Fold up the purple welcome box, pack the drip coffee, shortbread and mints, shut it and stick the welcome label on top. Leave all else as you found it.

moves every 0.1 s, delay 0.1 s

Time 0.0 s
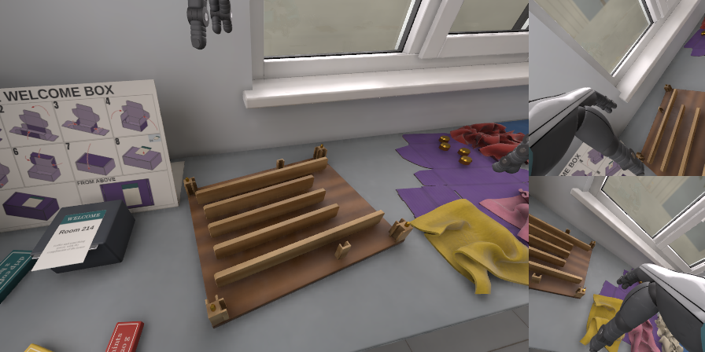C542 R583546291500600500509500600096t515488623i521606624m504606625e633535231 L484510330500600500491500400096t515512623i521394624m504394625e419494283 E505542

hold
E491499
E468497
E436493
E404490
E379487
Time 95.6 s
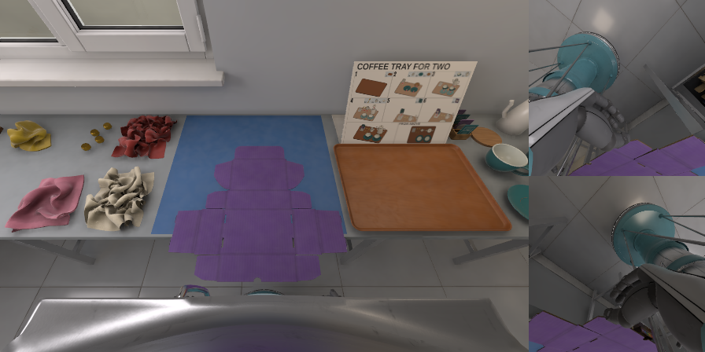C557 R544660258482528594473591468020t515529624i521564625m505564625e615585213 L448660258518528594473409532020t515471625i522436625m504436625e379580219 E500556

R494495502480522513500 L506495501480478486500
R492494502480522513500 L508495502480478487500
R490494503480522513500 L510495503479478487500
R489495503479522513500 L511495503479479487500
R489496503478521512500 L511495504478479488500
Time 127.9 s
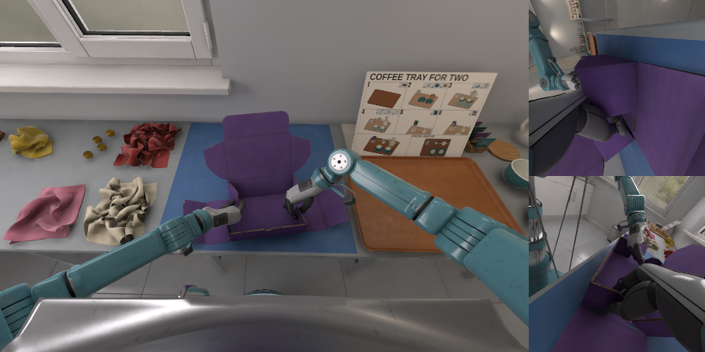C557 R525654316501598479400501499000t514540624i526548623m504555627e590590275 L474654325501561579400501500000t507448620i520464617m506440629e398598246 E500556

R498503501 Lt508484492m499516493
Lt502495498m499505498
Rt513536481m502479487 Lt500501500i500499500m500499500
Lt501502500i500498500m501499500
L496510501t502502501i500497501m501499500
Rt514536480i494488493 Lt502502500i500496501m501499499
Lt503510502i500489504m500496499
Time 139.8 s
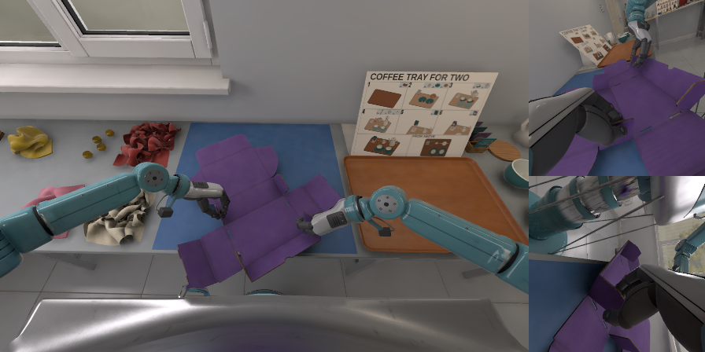C557 R533646308473584547413499451026t516527624i521568626m504567625e614585251 L467647312519593469415500447000t516460623i522448625m506447625e390581266 E500556

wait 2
Rt500503500i500496500m500497500
Rt500505500i500494500m500495500
Ri500494500m500495500
Rt499504500i500494500m500495500
Rt499504500i500494500m500495500
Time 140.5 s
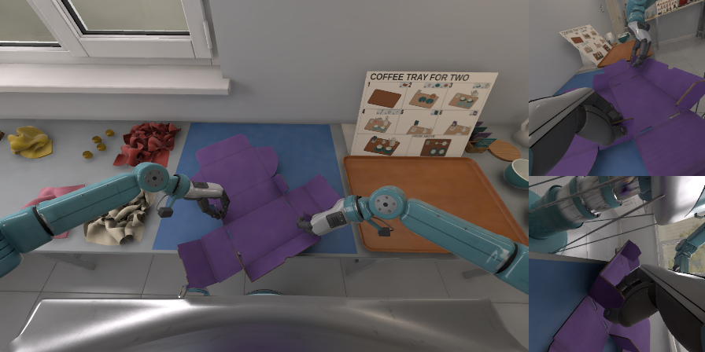C557 R533646308473584547413500451016t516531624i521562626m504563625e614585251 L467647312519593469415500447000t516460623i522448625m506447625e390581266 E500556

Rt500504500i500494500m500495500
Rt500504500i500493500m500495500
Rt500505500i500493500m500495500
Rm500495500
Rt500505500m500494500
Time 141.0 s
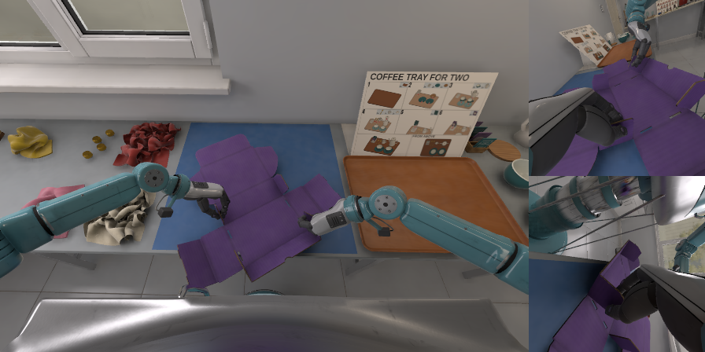C557 R533646308473584547413500451003t515537625i521554626m504555626e614585251 L467647312519593469415500447000t516460623i522448625m506447625e390581266 E500556

Rt501507497i500493497m500498498
Rt502519492i499484493m500496496
Rt504530484i498477488m501493494
Rt504532483i496476487m501492495
R500500500500500499500i495476488m500491496 L500500501500501500500
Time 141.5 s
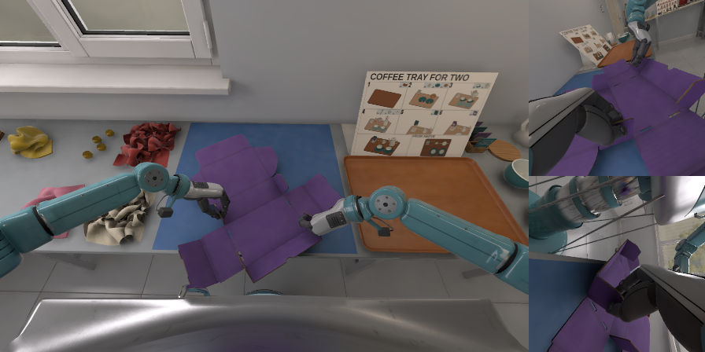C557 R533646308473584547413500451000t516539624i523551626m504552624e614585251 L467647312519593469415500447000t516460623i522448625m506447625e390581266 E500556

R499500501498503498500t504530484 L501499507502505501500
R497500501496507498500 L503498514504509502500
R496500502494510497500i497476487 L505498518506512503500
R495500503492512497500 L505499520508514504500
R494501504490513496500 L506499520510514504500e514496519
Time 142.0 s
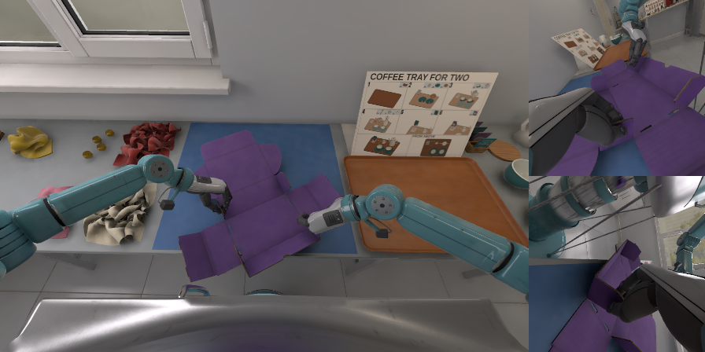C557 R532647308481588544408500461000t515539624i521550626m503551624e612587253 L468646318512596473408500460000t516460623i522448625m506448624e396582273 E500556

R493502506489513496500 L506499520511514504500
R493502507487512496500 L506500518513513504500
R494502508486512496500 L506500515513512503500
R495503508485511497500 L506500513514511503500
R495504508485511498500 L506501512515510502500
